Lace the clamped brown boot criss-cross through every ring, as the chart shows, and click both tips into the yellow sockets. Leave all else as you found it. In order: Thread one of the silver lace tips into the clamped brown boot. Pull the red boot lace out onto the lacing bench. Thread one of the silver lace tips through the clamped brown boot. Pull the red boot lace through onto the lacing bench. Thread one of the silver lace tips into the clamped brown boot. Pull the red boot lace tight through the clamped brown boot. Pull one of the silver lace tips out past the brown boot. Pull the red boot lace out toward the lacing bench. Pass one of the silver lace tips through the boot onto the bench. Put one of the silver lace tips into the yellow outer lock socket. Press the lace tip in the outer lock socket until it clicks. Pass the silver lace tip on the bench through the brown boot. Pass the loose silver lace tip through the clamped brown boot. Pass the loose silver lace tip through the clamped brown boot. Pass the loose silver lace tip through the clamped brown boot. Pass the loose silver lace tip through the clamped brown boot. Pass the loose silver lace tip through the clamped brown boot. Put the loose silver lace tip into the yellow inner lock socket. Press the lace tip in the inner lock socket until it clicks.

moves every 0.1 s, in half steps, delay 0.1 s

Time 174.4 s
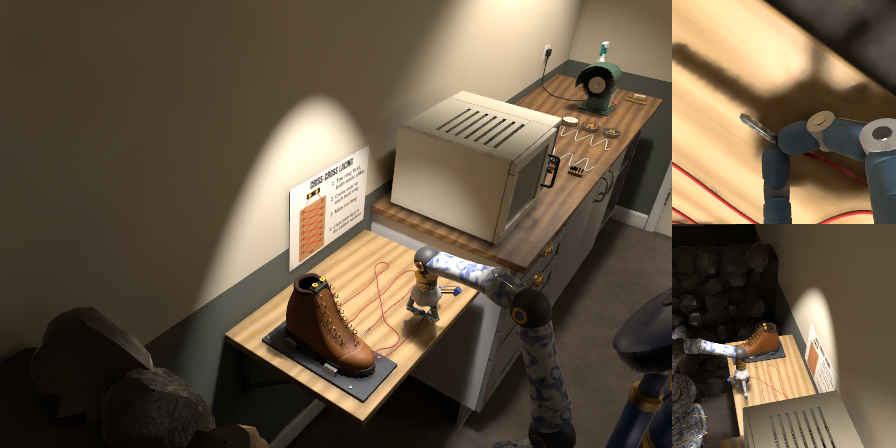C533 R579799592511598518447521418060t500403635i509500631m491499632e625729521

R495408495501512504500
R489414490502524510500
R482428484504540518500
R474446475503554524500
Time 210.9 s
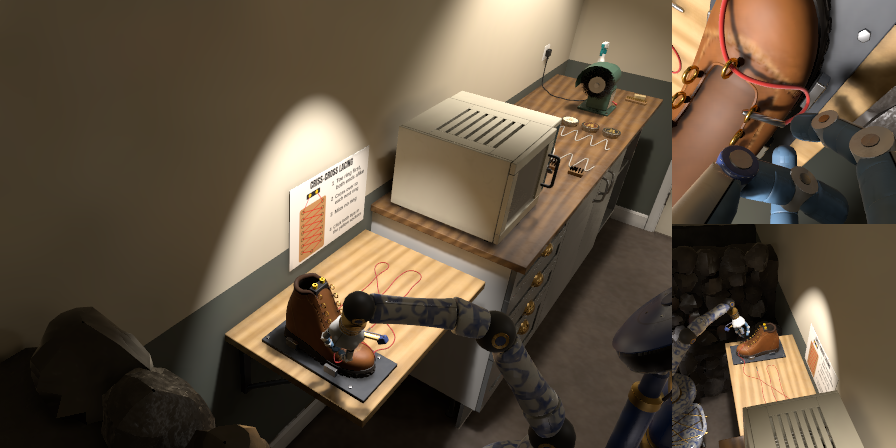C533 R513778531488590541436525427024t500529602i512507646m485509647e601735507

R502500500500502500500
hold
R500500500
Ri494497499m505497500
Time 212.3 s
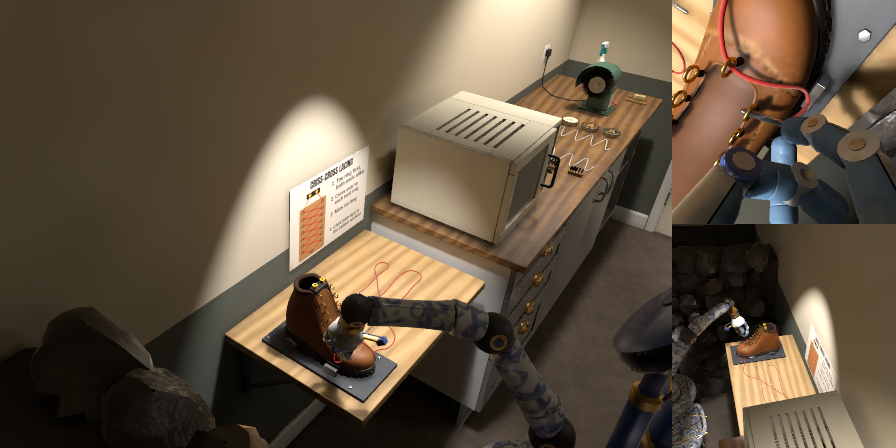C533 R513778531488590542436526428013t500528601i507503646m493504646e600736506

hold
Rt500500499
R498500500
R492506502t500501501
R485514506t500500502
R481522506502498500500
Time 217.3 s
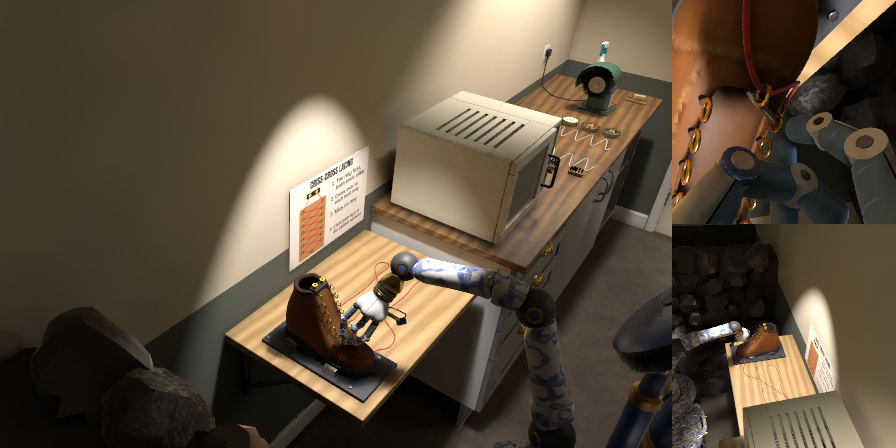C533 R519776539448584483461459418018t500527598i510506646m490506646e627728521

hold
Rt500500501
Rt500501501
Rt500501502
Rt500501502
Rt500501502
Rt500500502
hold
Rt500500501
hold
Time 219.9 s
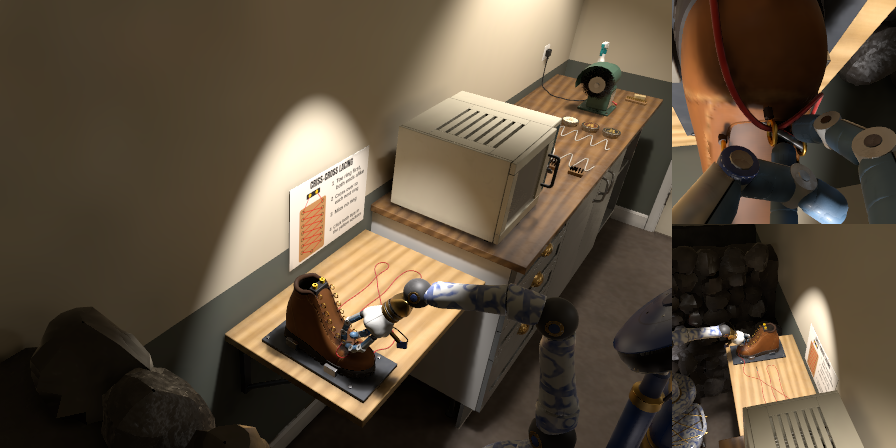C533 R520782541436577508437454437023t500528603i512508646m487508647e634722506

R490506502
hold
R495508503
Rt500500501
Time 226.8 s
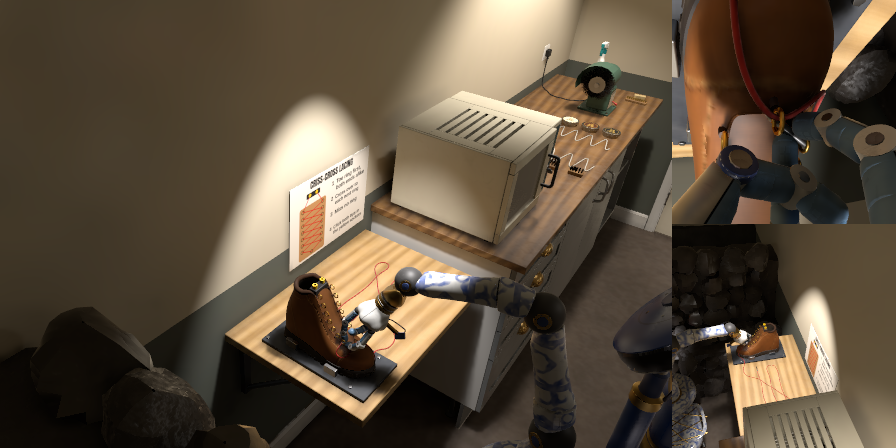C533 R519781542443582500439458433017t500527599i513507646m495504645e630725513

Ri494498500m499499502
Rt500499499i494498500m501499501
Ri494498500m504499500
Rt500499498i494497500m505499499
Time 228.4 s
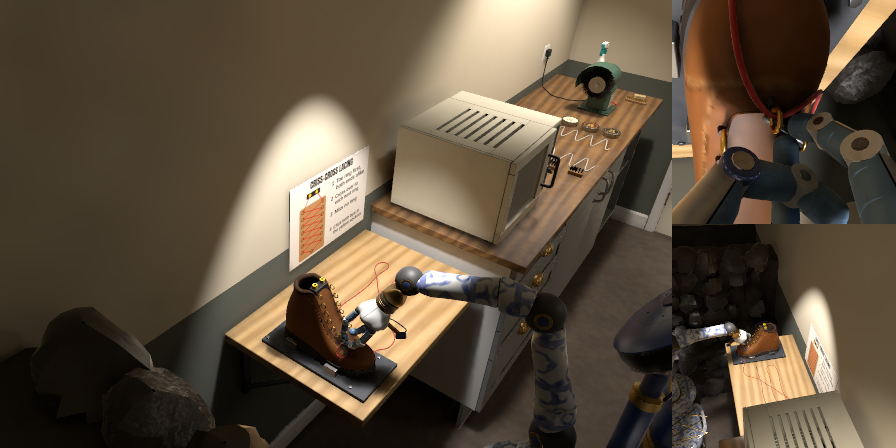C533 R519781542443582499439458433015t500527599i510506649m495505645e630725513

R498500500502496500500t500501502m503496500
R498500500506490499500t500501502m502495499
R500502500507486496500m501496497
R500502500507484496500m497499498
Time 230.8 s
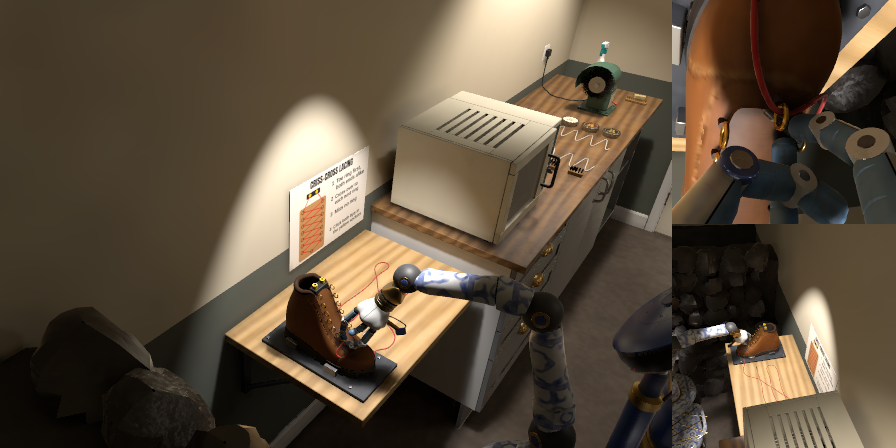C533 R519781542445584498447463424018t500528601i511506647m491505646e629726515

hold
Rt500500499
Rt500499498
R502500500498504500500
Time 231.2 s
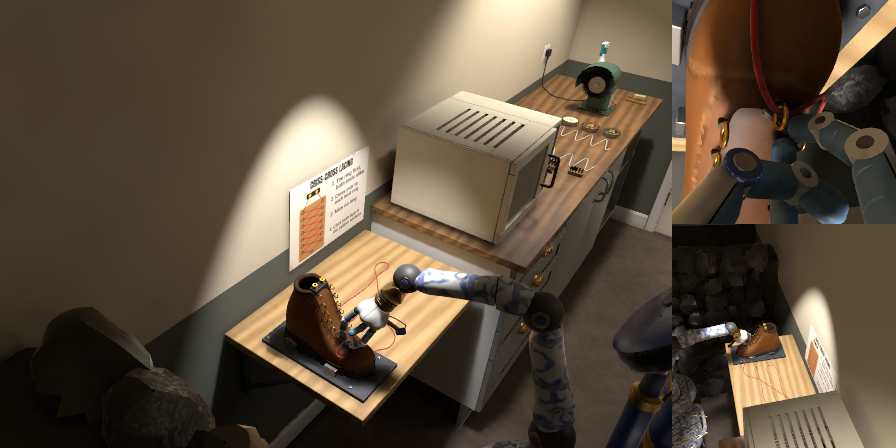C533 R519781542445584498447463424018t500529602i511506647m491505646e629726515

R501502498499508502500
R501502496497512503500
R501500496495514503500t500500501
R501502498495512503500t500501502
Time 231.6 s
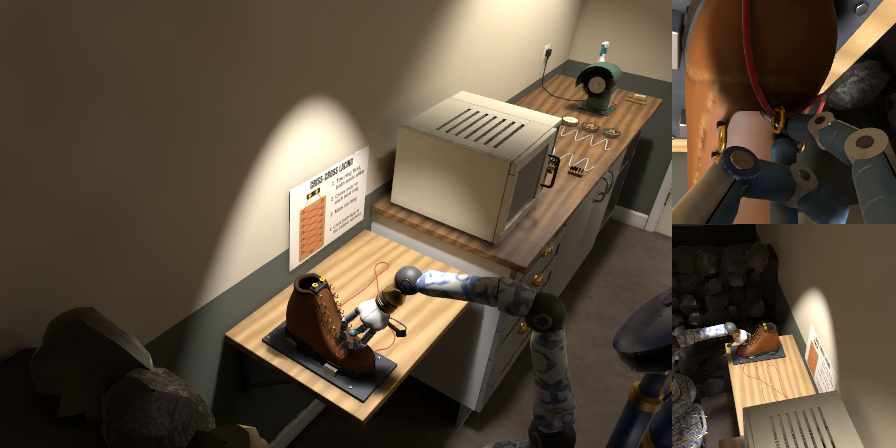C533 R519781541444583499443461427018t500528600i510506647m491505646e630725513

R500502500499508502500m499501501
Rm499502501
R500502500
R500502500t500500499
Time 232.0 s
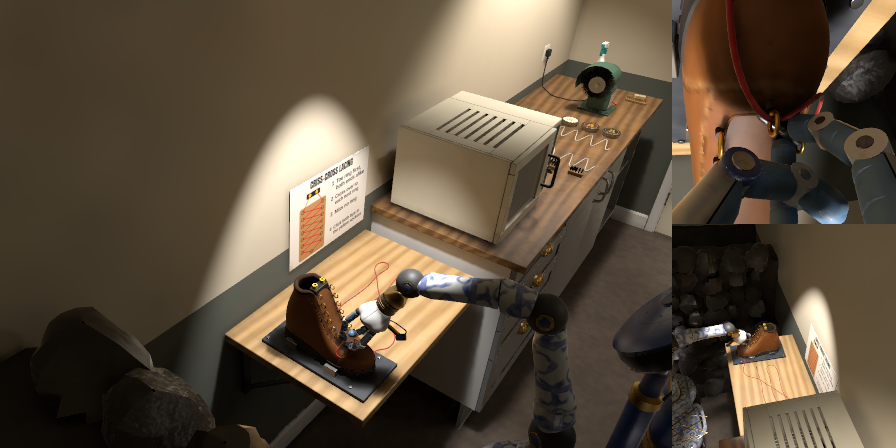C533 R519781541443582501440459432019t500529602i510506647m490506647e631724512

Rt500499498m500501500
R498502500m501501499
Rm501500499
Rm502499498
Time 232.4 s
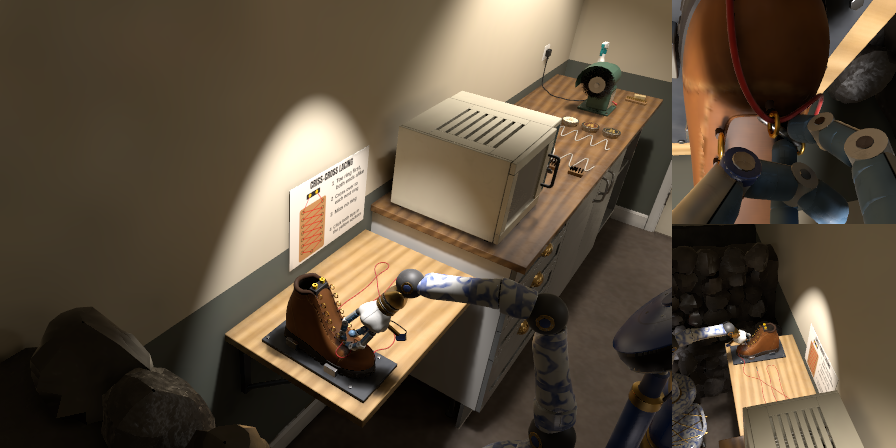C533 R519781541443582501440459432019t500528601i510506647m489506647e631724512

R498502500497500497500t500500501
R499502502494500493500t500501502m502499499
R499502502494500493500m502499500
R498502500496500493500i501500500m502499501
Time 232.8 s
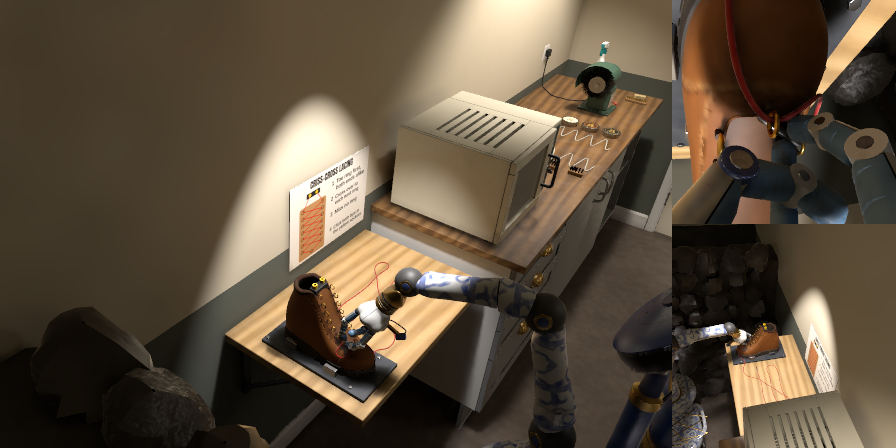C533 R519781541445583499439459433018t500528601i510506646m490506646e630725513

R498502500497500495500m501499502
Rt500500499
Rt500499498m499500502
Rm498501501
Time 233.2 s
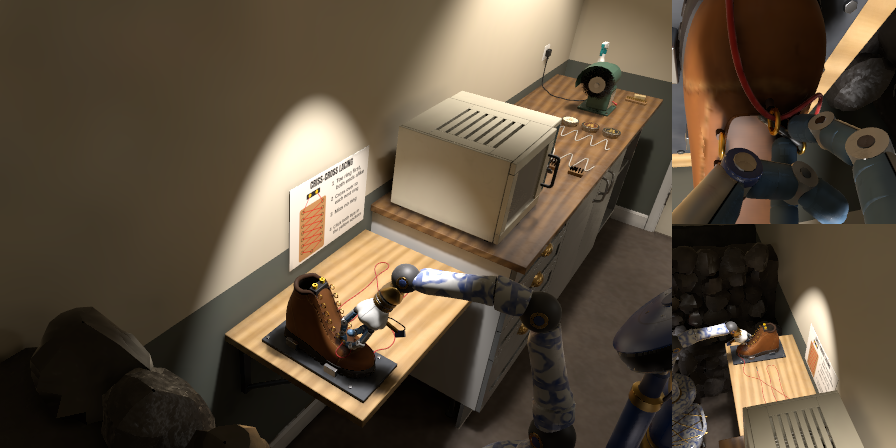C533 R519781541447585497438459434018t500529602i511506647m491505647e628726515

Ri496498500m499500500
Rm502498499
Rt500500501m504497499
Rt500501502i496498500m506496499
Ri495498499m508495498
Ri493498498m509494497
Ri492498496m510494496
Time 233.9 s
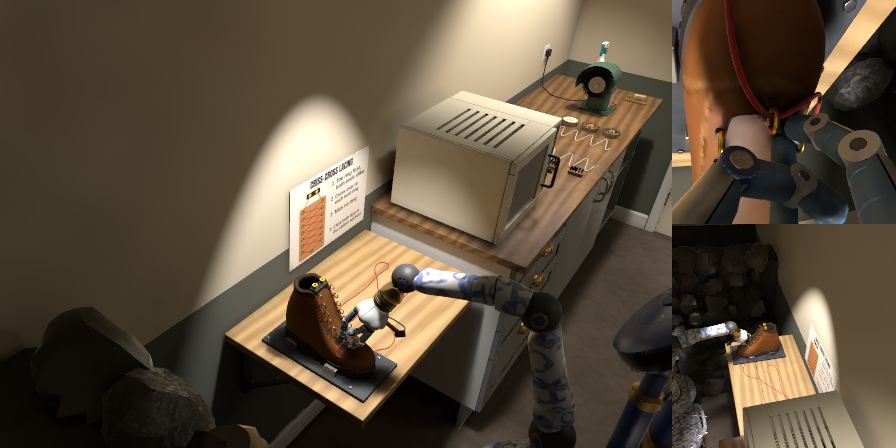C533 R519781541447585497438459434016t500528602i509504648m492504648e628726515

Rt500500499i491498495m510495495
Rt500499498i490498494m510495493
Ri490499494m508497494
Ri490499494m507499495
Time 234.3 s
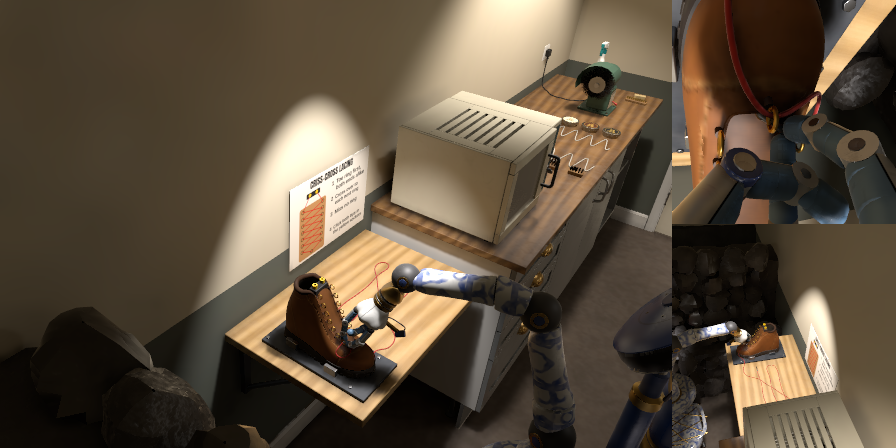C533 R519781541447585497438459433014t500528601i508504647m493503648e628726515

Ri490500494m508500495
hold
hold
R500502500505498495500
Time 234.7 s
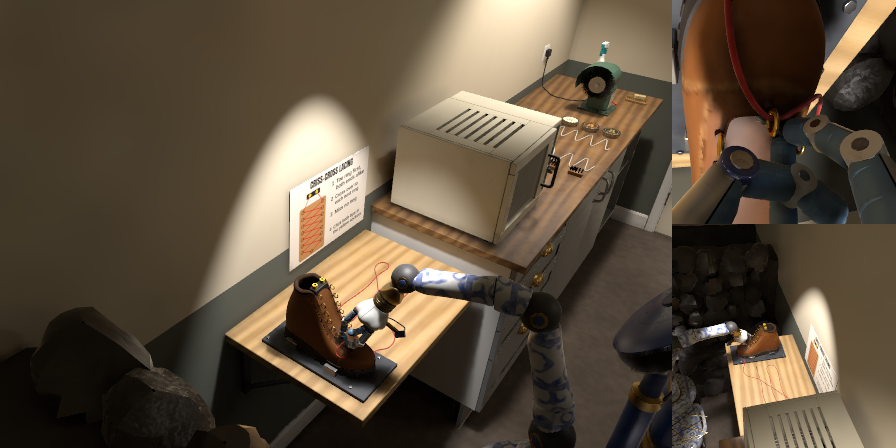C533 R519781541447585497438459434014t500528600i507504646m492504646e628726515

R498500500510496491500
R498496499517492484500
R496494499524490480500
R496494499528490477500i500499502m502500501
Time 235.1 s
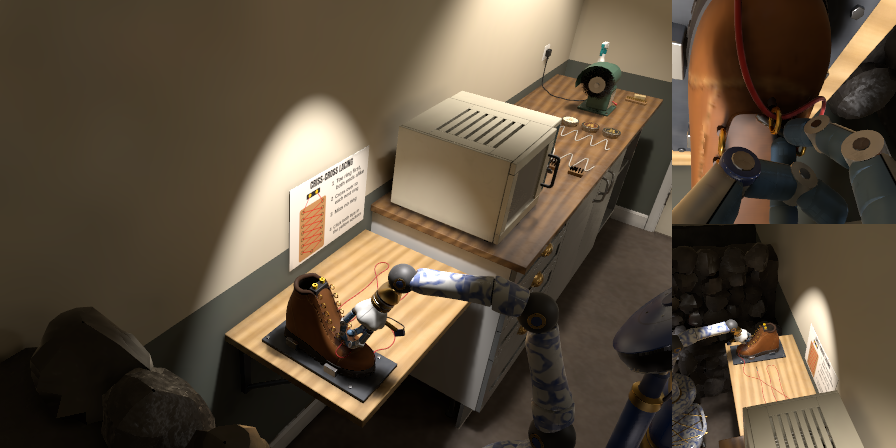C533 R519781541452588501437467429014t500528600i507505645m491504646e626726515

R496494499527490475500i500499503m503500502
R495494497522492479500i498498502m505501501
R495496497515494484500i497498501m506503501
R498498499508496492500t500500501i495498498m506506499
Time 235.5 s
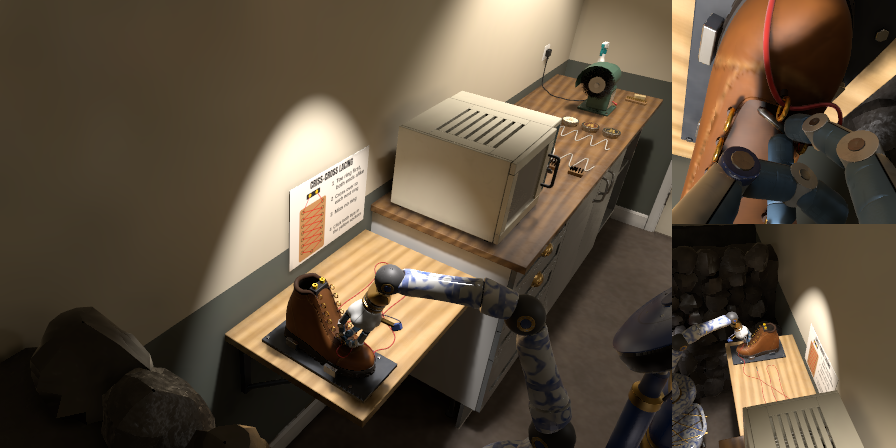C533 R519780542466593515439491421014t500528600i509504648m493502647e619729515

Ri495500497m504508499
R500500498
hold
Rt500501501i500501498m496501499
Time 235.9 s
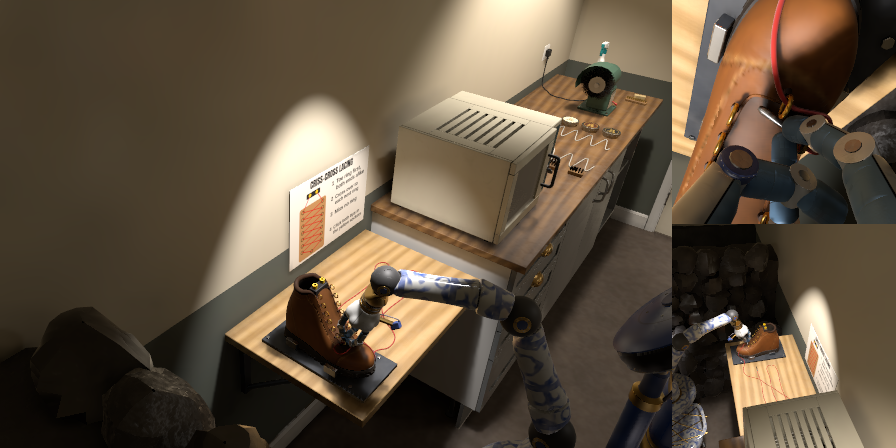C533 R519780542469594518440496420012t500528601i507504648m495503647e617729515

Rt500500499i500502497m494501499
Ri501502498m491502500
Ri499503498m491504501
Ri499502500m491507503
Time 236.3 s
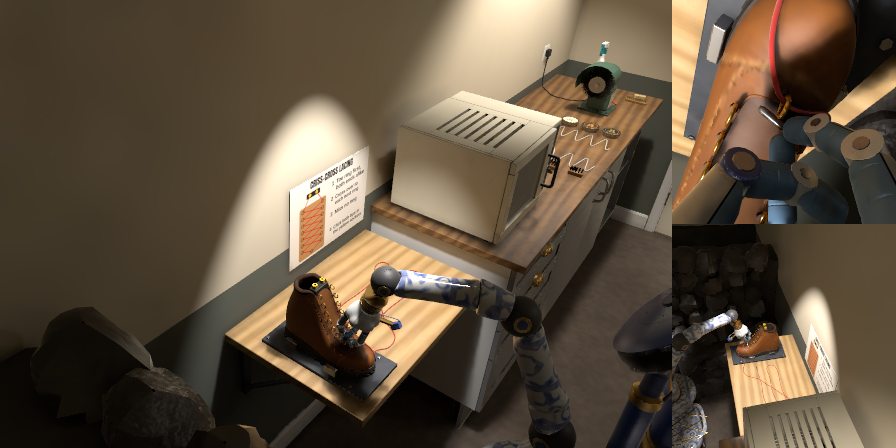C533 R519780542469594518440496420013t500528601i508504645m494502644e617729514

Ri499500502m492510506
Rt500500501i500498502m498509505
Rt500501502m504509503
R495504497499500502500m507508502
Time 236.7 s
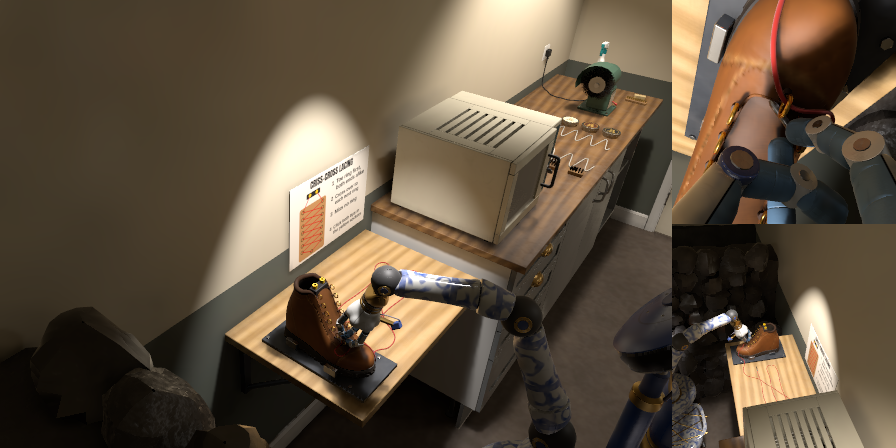C533 R519779542469593518440496420015t500528600i507506647m491503646e617729514

R497504497497498505500m508509501
R499506496498496509500m508509501
R499504496496494511500t500500499m505508500
R499504496495494514500t500499498i498499499m502506498
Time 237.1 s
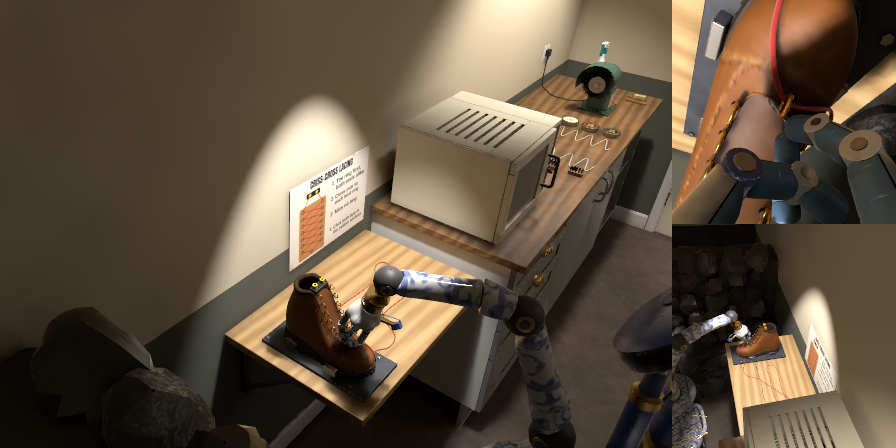C533 R519779542465592517441493419014t500529602i509505647m496506648e619728514

R497504495493494514500i496499498m497506499
R499504496495494514500i495499498m492506500
R497502497494496512500i494500498m491505500
R497500497496498509500t500500501i494500499m492504500
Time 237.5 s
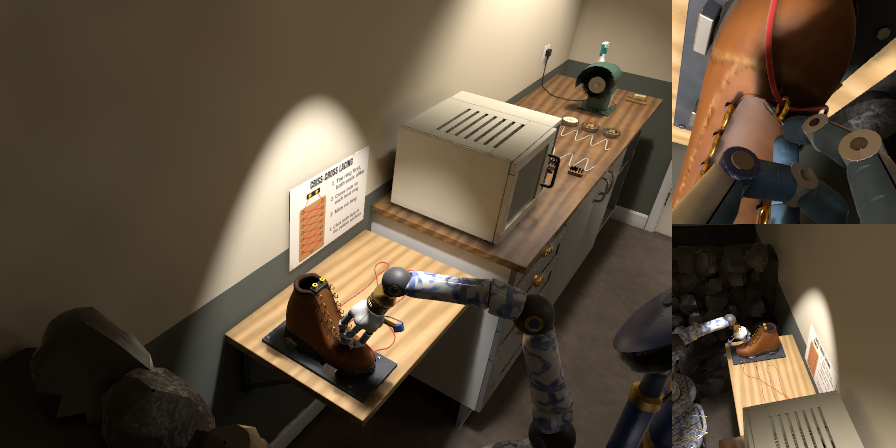C533 R519780541457589512445485418014t500528600i507504646m493505646e624726513

Rt500501502m494503502
Ri496502500m496502504
Ri498503500m505499501
Ri500505501m510497500
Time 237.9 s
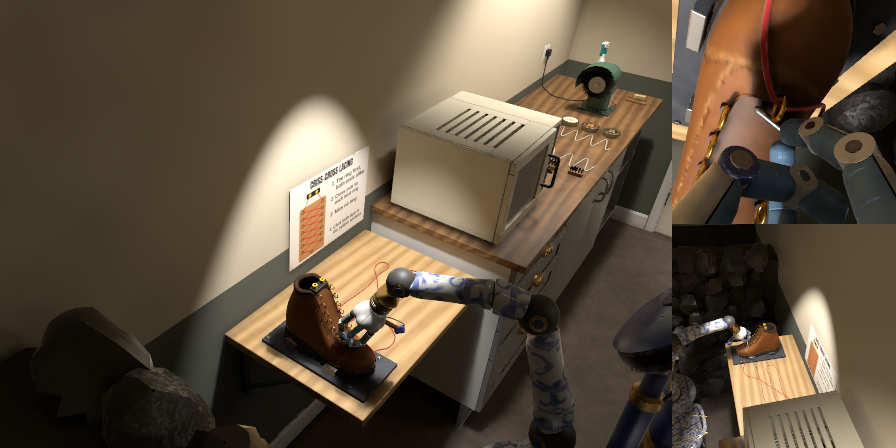C533 R519780541453588511447481417014t500528602i505503646m490505645e626726512

Rt500500499i502506501m510498500
Rt500499498i503507501m507499500
Ri504507501m505500499
Ri503507500m502501497
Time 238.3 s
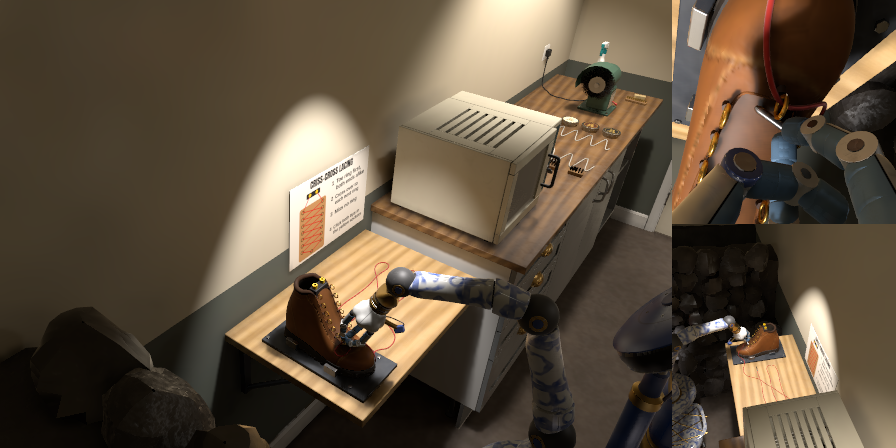C533 R518779541453588511447481418012t500529601i507504647m495503648e626726512

Ri502507501m496504499
Rt500500501m492505500
Rt500501502i500506503m492505500
Rm491505500
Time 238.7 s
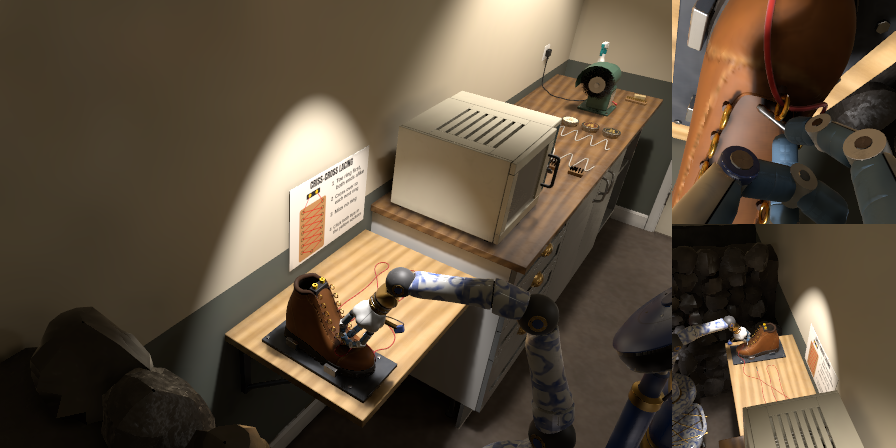C533 R519780541453588511447482418014t500528600i508505645m494504646e626726512

Ri503507502m492505499
Ri506508501m492506501
Rt500500499i507508499m493506503
Rt500499498i507507499m497505504
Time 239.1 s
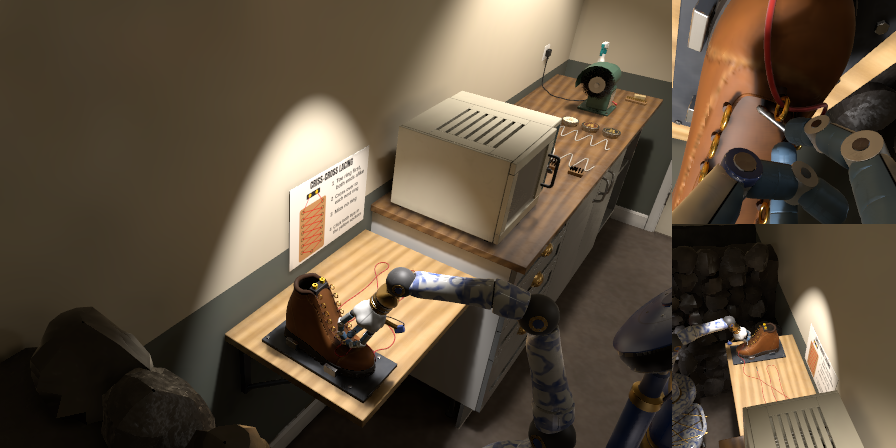C533 R519780541453588511447481418018t500529602i508506646m489506643e626726512

Ri505504498m503502503
Ri501498499m508501501
Ri497495500m510500500
Rt500500501i495495501m508502501
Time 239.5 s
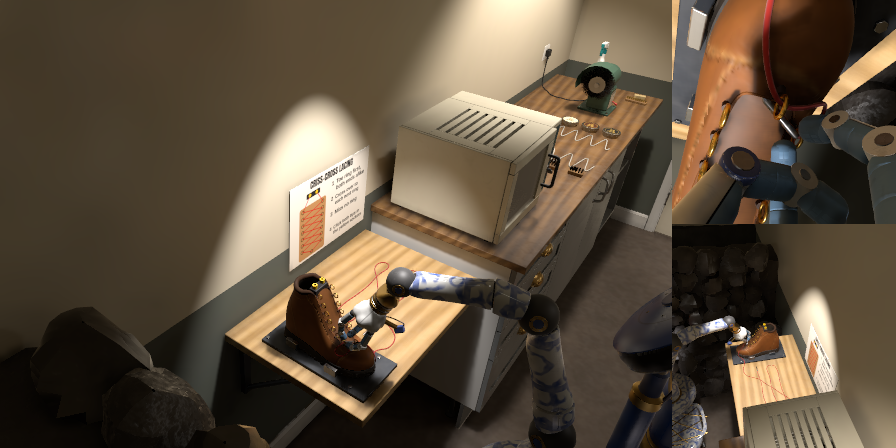C533 R518780541453588511447481418022t500528600i515512644m492505645e626726512

Rm504505502
Rt500501502i494496500m499508503
R500502498i491495499m495511502
Ri490494498m495510500
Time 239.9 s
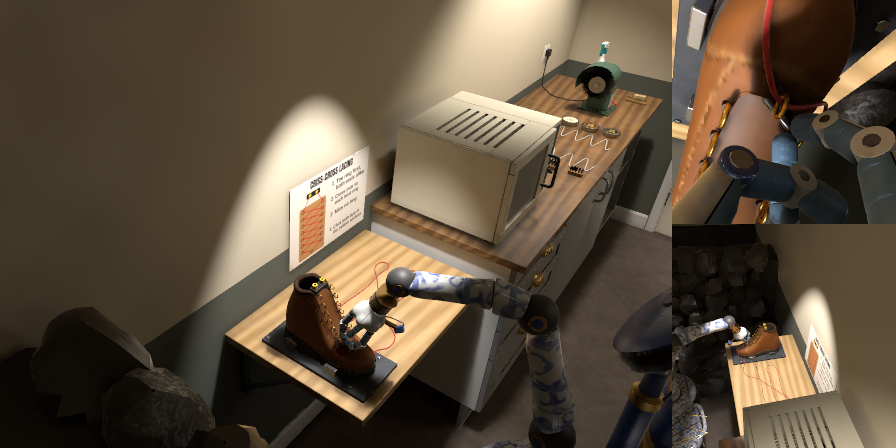C533 R518780541453588511447481418016t500528602i512507646m495504646e626726512

Rt500500499m494510500
Rt500499498i496498497m494509499
Ri501502497m494510499
Ri504504499m493510502
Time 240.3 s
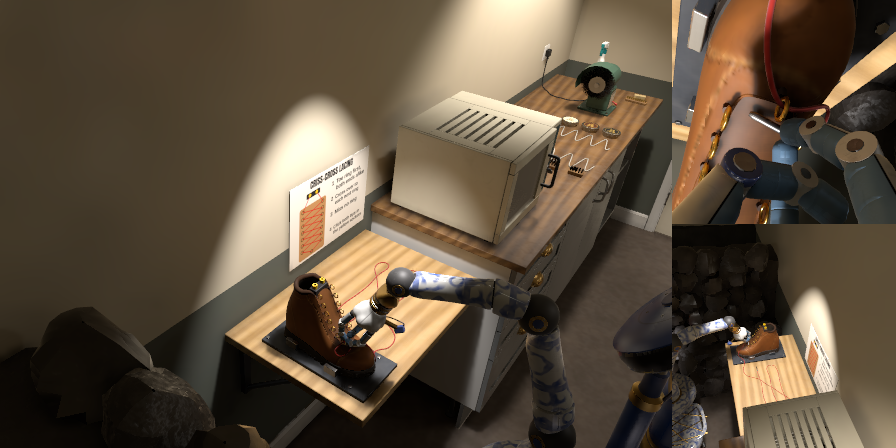C533 R519780541453588511446481418014t500528601i505502645m491506644e626726512

Rm493509505
Rt500500501i504502502m500504504
Rm505500502
Rt500501502m508497501
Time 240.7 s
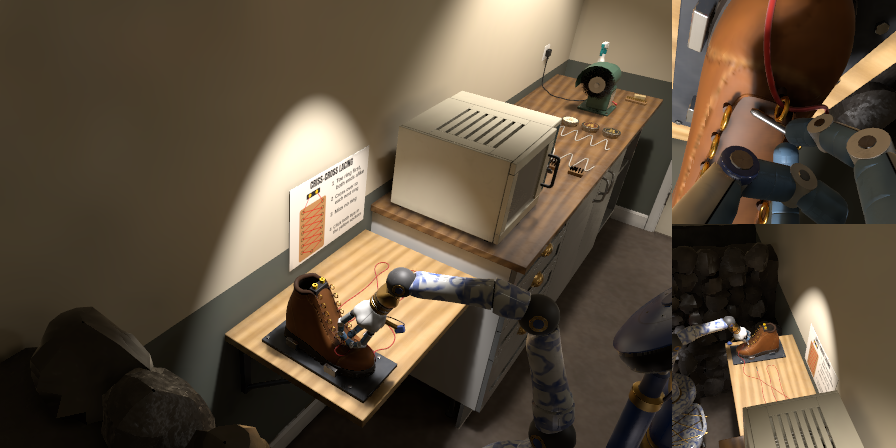C533 R519780541453588511447481418018t500528601i508506644m490507643e626726512

Rm508497500
Ri500501501m506498501
R500502498497500503500t500500498i500502501m500502502
R502500500489502507500m494505503
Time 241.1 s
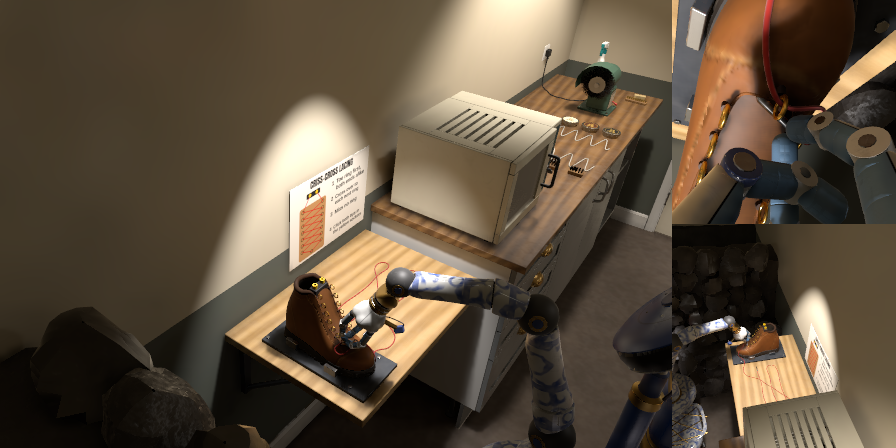C533 R518780541453588511447481418014t500529603i510505645m496503645e626726512

R502500501484506510500i499501500m491508502
R500500502488506509500m493507500
Ri498500499m493508499
Rt500500501m493508499
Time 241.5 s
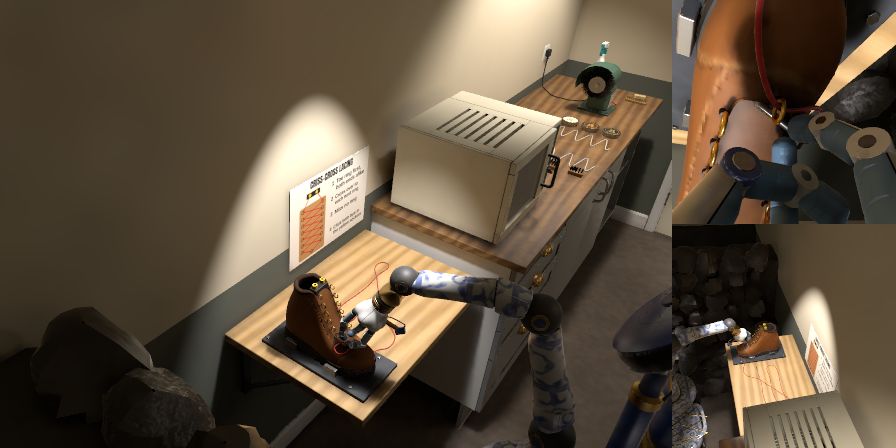C533 R519780541449586505445472421018t500528600i510506646m491506646e628725513

R500500500t500500502i497500498m494507500
R500500502497502503500m496506503
R501498506491504506500m501502503
R503500505487504507500i501500501m508497501
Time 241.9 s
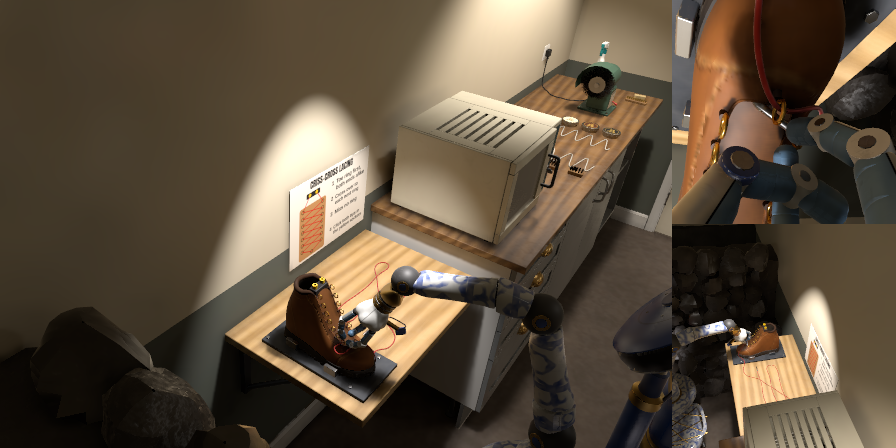C533 R519780541448585504445470422020t500528602i508506644m488509643e629725512

R503500503489504507500t500500498m508494500
Rm507493500
Ri501500501m499497501
Rm496500501
